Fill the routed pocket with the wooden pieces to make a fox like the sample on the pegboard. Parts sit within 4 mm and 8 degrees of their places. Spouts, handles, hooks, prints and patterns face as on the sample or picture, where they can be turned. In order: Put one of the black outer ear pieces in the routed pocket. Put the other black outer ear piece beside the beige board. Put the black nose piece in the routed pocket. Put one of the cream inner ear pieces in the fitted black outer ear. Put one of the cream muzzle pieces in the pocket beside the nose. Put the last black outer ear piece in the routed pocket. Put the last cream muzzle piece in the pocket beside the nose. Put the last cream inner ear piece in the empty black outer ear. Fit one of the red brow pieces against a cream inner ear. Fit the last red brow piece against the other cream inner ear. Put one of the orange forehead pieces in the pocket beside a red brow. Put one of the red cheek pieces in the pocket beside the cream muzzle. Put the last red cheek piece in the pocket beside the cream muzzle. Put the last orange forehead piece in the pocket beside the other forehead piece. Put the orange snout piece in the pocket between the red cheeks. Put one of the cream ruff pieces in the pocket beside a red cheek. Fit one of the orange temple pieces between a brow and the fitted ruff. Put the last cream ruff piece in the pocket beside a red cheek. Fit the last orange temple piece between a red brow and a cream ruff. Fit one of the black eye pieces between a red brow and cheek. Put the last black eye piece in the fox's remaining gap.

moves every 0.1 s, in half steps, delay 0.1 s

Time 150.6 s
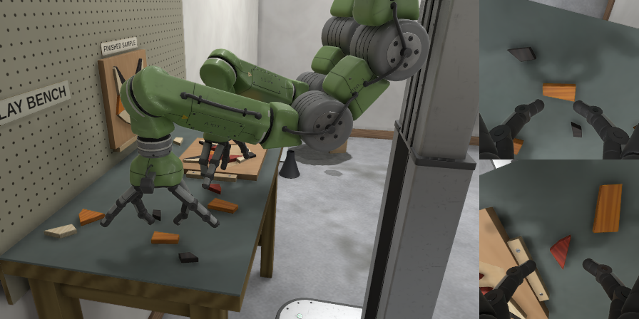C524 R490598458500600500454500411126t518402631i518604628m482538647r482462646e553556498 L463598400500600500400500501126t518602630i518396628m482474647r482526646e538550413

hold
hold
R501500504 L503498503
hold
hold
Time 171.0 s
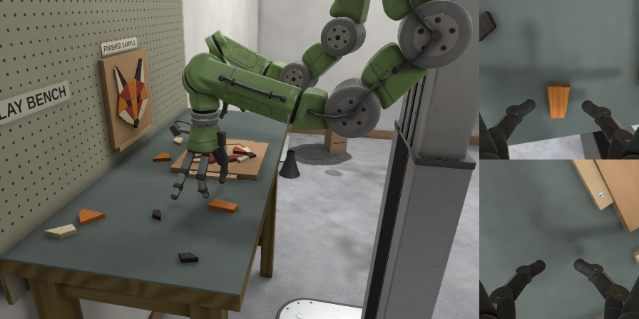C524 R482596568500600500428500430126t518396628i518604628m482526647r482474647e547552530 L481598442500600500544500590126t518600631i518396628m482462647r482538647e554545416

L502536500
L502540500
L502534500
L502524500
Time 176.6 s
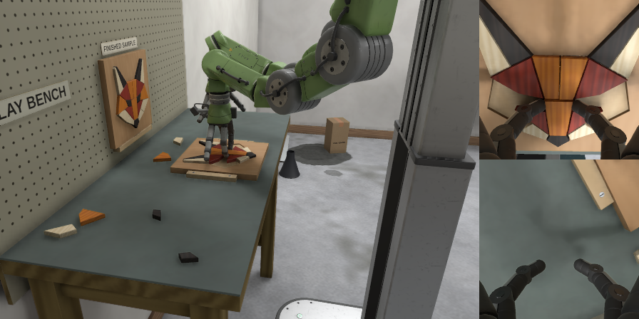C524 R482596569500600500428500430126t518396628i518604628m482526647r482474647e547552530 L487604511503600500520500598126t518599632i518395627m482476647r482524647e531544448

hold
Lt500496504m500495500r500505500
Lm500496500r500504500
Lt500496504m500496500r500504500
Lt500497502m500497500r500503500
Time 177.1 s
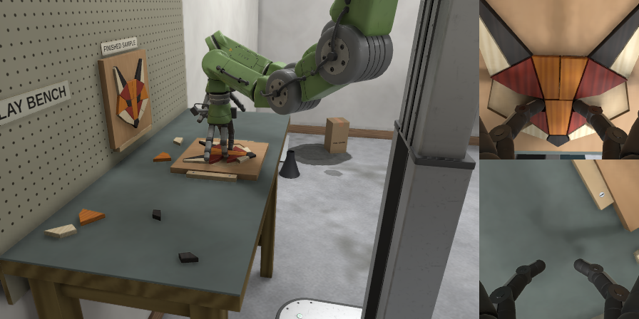C524 R482596569500600500428500430126t518396628i518604628m482526647r482474647e547552530 L487604511503600500520500598126t518595635i518395627m482473647r482527647e531544448

Lm500499500r500501500
hold
Lt500499501
hold
hold
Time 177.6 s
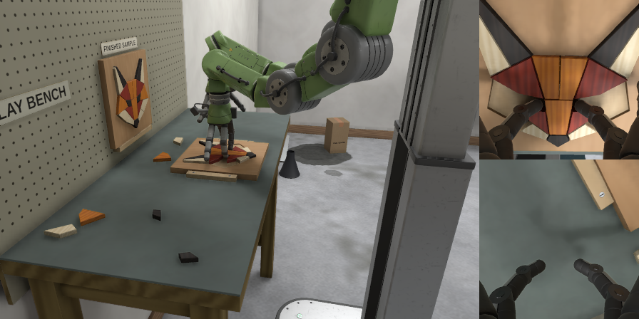C524 R482596569500600500428500430126t518396628i518604628m482526647r482474647e547552530 L487604511503600500520500598126t518593637i518395627m482471647r482528647e531544448

Rt500502501 L502492498t500499501i500501501
R499498496 L502482498t500499500
R482500484t500502501 L498472492500496500500
R460502468t500502501 L489468480500490500500
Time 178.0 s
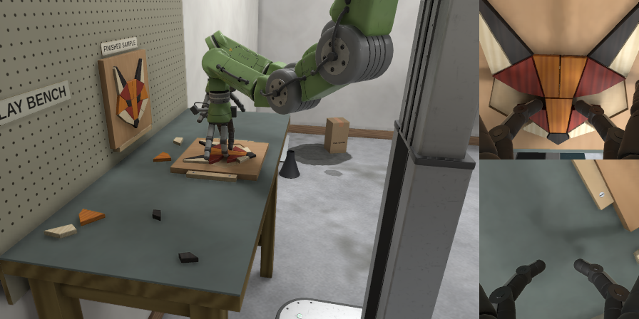C524 R482596569500600500428500430126t518398629i518604628m482526647r482474647e547552530 L487603511503600500520500598126t518592638i518396628m482471647r482528647e531544448

R430504444 L466470450498476500500t500499500
R405504425 L443474421498462500500
R393504415 L428482397498450500500
R398504418 L422490388498444502500
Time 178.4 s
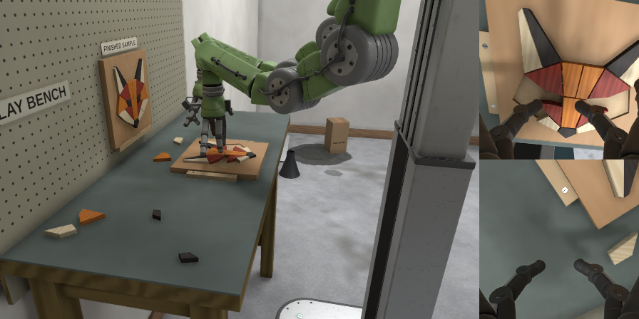C524 R469597559500600500428500430126t518400630i518604628m482526647r482474647e538550529 L481597502503600500505500600126t518590638i518396628m482471647r482528647e529543444

R422502436 L422496388498444502500
R449500456 L424496392498446502500
R477500479 L427498393496446501500
L427498395497446503500
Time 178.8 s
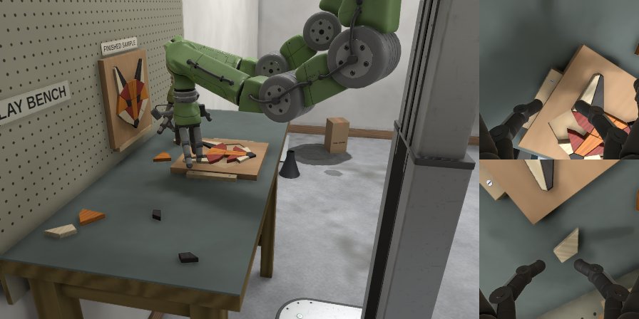C524 R452598546501600500428500430126t518400630i518604628m482526647r482474647e526544526 L465596479503600501466500594126t518590638i518396628m482471647r482528647e526544435

L425500396498446502500
L425500394498448502500
L425502394498448502500
L425504394498448502500
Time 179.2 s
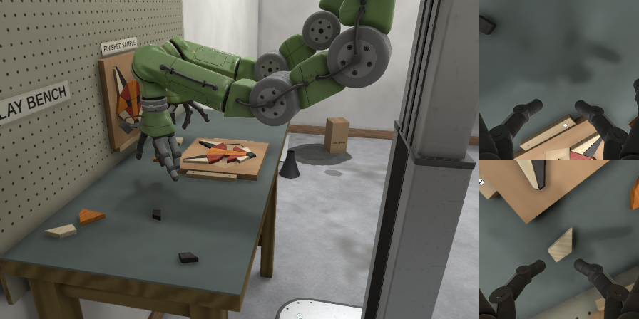C524 R451598545500600500428500430126t518400630i518604628m482526647r482474647e526544526 L449596458502600501433501574126t518590638i518396628m482471647r482528647e519544430

L425504394498446502500
L427504395497448503500
L434506406498452502500
L443506421498458502500
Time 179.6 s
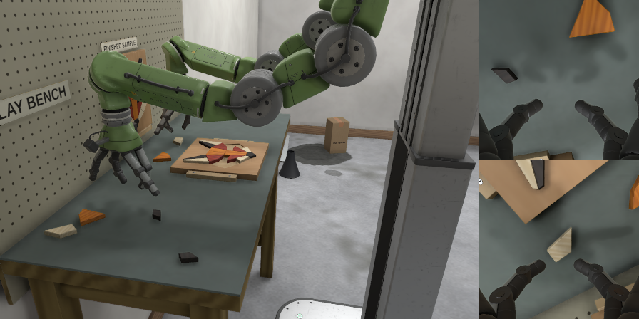C524 R451598545500600500428500430126t518400630i518604628m482526647r482474647e526544526 L433597436501600500410501544126t518590638i518396628m482471647r482528647e509541423

L458504440498470502500
L475502461498480502500
L490500482
hold
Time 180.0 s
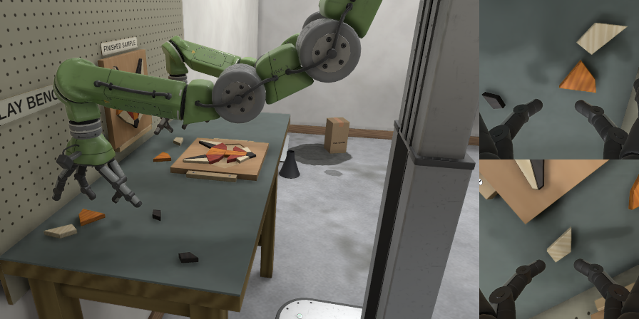C524 R451598545500600500428500430126t518400630i518604628m482526647r482474647e526544526 L424598423501600500403501522126t518590638i518396628m482471647r482528647e501538419

hold
hold
R502498500 L502498500
L502498500
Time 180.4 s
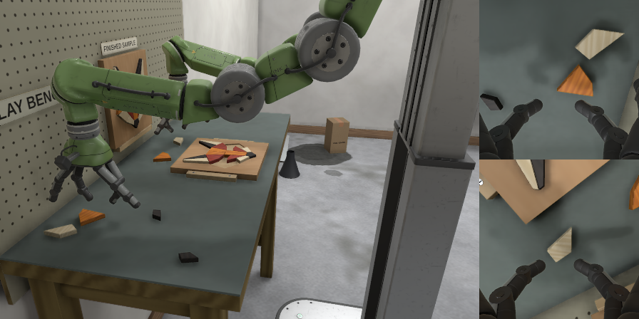C524 R451598545500600500428500430126t518400630i518604628m482526647r482474647e526544526 L423598422500600500402500521126t518590638i518396628m482471647r482528647e501538419

hold
L504498501
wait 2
L502498502
hold
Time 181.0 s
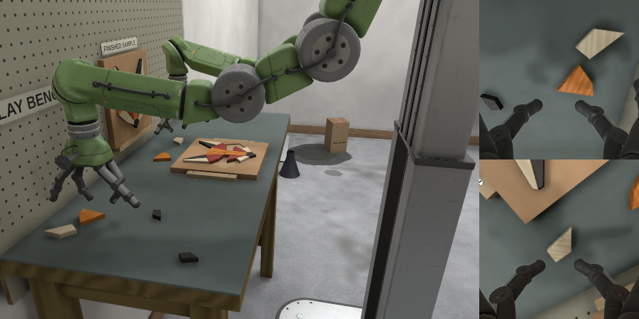C524 R451598545500600500428500430126t518400630i518604628m482526647r482474647e526544526 L423598422500600500402500521126t518590638i518396628m482471647r482528647e501538419

Rm500508500r500491500
hold
hold
Rr500497500
hold
